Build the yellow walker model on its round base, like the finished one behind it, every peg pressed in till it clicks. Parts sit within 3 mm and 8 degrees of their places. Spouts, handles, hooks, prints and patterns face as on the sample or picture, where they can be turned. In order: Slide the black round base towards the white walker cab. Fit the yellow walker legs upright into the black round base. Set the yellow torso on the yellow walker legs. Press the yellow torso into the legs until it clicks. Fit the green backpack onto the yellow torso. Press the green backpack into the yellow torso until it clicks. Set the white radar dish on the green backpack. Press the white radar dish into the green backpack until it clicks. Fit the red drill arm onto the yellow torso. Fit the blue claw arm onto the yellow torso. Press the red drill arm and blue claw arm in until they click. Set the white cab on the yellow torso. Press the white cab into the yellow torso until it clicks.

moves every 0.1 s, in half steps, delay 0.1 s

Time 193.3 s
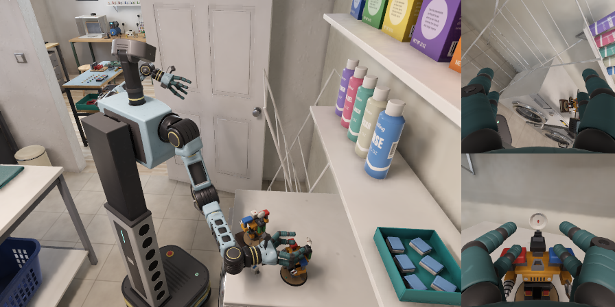C532 R547700417597501526526497403055t519464631i519536631m481530633r481468632e467694473 L431636622587548489531430435112t519566631i519434631m481434631r481566631e322653618

Rm500500497r500499498
R504528499503500505500m500501497r500498497
R503528497508500506500m500500497r500496497
R501528496510500506500m500498498r500494497e505500503
R501528496512500508500m500497499r500492498
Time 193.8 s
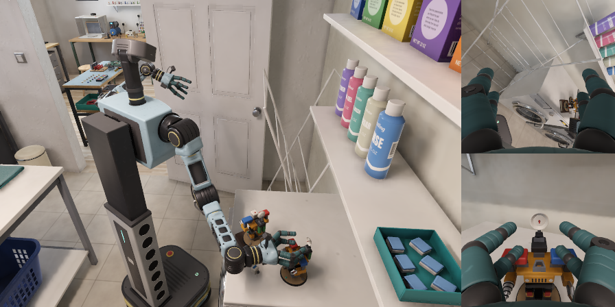C532 R547700417596502526526498404055t519464631i519536631m481533629r481471630e467694473 L431636623587549489531430436112t519566631i519434631m481434631r481566631e322653618

R499528496m500495501r500490500
Rm500495503r500491502
R498528498501498504500m500492503r500496503
R500528500497498503500m500492503r500500503
Rm500494502r500503503
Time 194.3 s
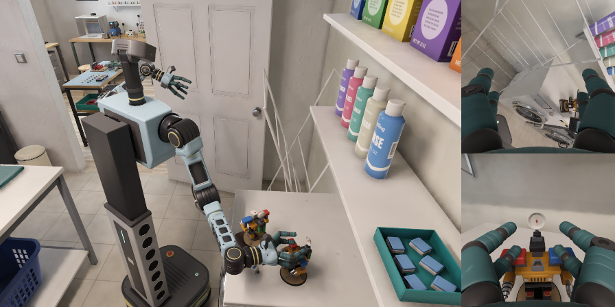C532 R547700416597502526526500403055t519464631i519536631m481530632r481467631e468694473 L431636622587548489531430436112t519566631i519434631m481434631r481566631e323653618

Rm500496501r500503503
Rm500497498r500504502
Rm500501497r500504500
Rm500506496r500503497
Rm500507496r500498497
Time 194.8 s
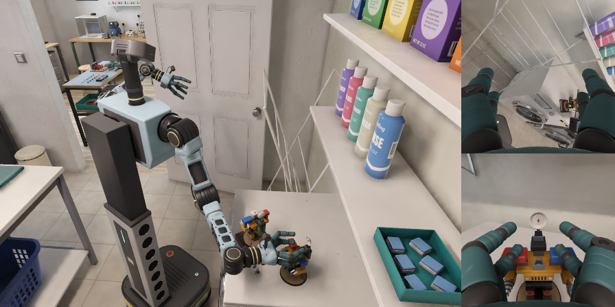C532 R547700417596502527527499404055t519464631i519536631m481532632r481470633e468694472 L430636623587548489531430436112t519566631i519434631m481434631r481566631e323653618

R505526497m500504496r500494496
R503520495m500501497r500493496
R501514496m500498500r500491498
R499504494m500497503r500489501
R493492495m500493504r500492503
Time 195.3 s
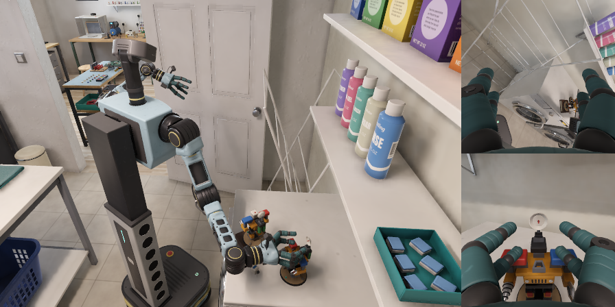C532 R548700417596503527527499404055t519464631i519536631m481532629r481469628e468694472 L431636622587549489531430436112t519566631i519434631m481434631r481566631e323653618

R476486493m500492503r500498503
R460484489m500494503r500504503
R449484485m500500502r500506503
R450488487m500505500r500504501
R465492490m500506498r500501499
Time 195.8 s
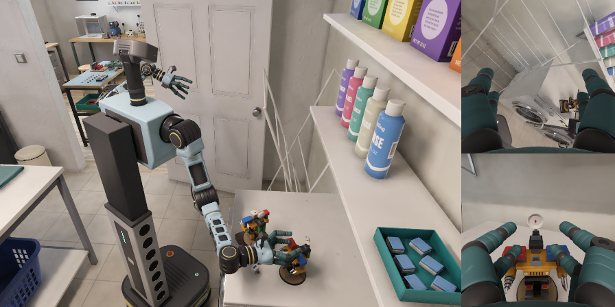C532 R542698415596504527527500404055t519464631i519536631m481525633r481469632e466695473 L432636622587549489531430435112t519566631i519434631m481434631r481566631e322653618

R480498494m500505498
Rr500499499
hold
hold
hold
R500498490498496502500t500505500i500495500m500498500r500502500
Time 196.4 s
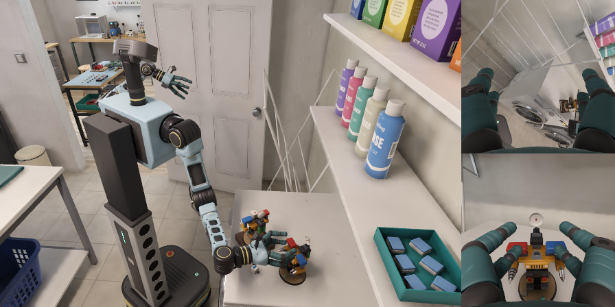C532 R539697414596504527527500404055t519464631i519536631m481531631r481469631e464695473 L432636622587549489531430435112t519566631i519434631m481434631r481566631e322653618

R503494477495490505500
R507488457486478511500t500505500i500495500
R511480442477468518500t500503499i500495499m500494499r500506499
R513476431469460528500t500512497i500481495m500480495r500520495e491426354
R514474429461458536500t500505500i500492499m500493499r500508499e497404351
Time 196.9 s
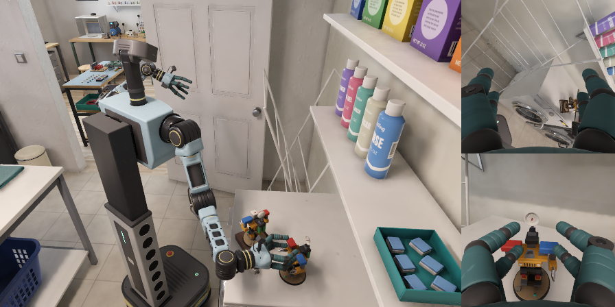C532 R539697411594508533533497406045t519469631i519531631m481529631r481470631e464692462 L432636622587549489531430435112t519566631i519434631m481434631r481566631e322653618

R514474435454460541500t500498501i500503501m500505501r500495501
R512478446449464545500i500509502
R511480460445468547500
R510484471443470548500t500499500
R507488478443472546500
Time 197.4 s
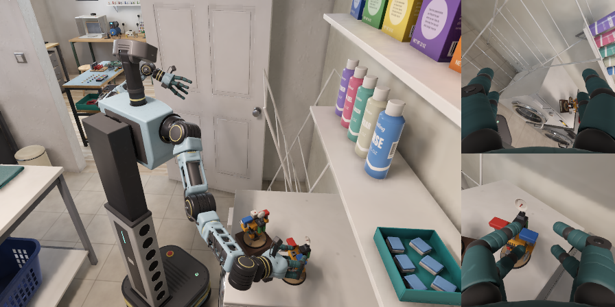C532 R542693398574544550562484423041t519471631i519528631m481527631r481473631e465673438 L432636622587549489531430435112t519566631i519434631m481434631r481566631e322653618

R505492485441474546500
R502496491440474542500
R500500498438474541500
R493506504437472537500
R488512511436470535500
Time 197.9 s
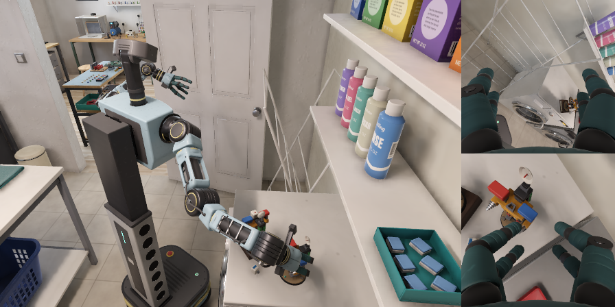C532 R543692395547581536580479444042t519471631i519529631m481528631r481471631e467662431 L432636622587549489531430435112t519566631i519434631m481434631r481566631e322653618

R480518519437466529500
R471526527439462522500e458526504
R461536536442456515500
R451544544449448510500
R441554555461440507500
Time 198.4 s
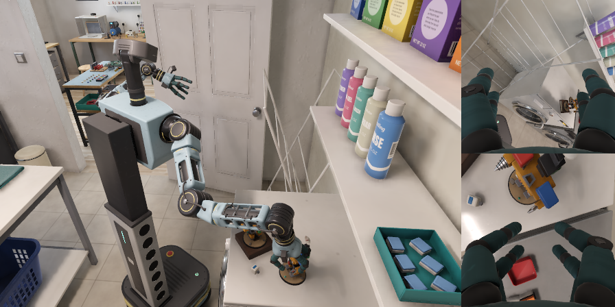C532 R538697397525597505594477473042t519471631i519529631m481528631r481471631e461665431 L432636622587549489531430435112t519566631i519434631m481434631r481566631e322653618

R433558558473434506500
R429560559488430511500
R429560557502428516500
R434556552514430524500
R439552549521432530500
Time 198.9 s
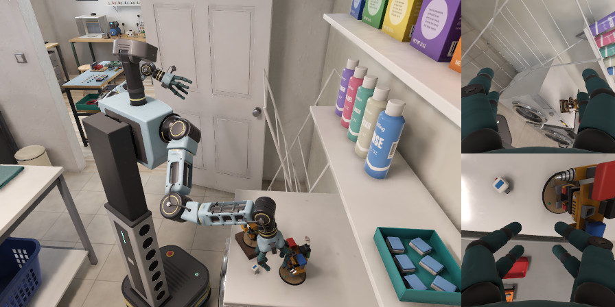C532 R526708408519598496596482519042t519471631i519529631m481529631r481471631e445670433 L432636622587549489531430435112t519566631i519434631m481434631r481566631e322653618

R446546543527436537500
R453540537527438539500
R461534534527444539500
R465528528526450535500
R474520522521462528500
